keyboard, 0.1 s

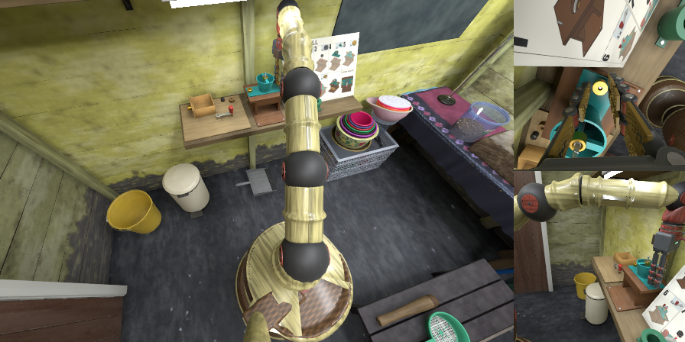R 114 565 888, -1 100 0, 69 1 -73, 30. Base. Camera 1485, 0 84 54, 100 0 0

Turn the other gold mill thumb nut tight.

> q10
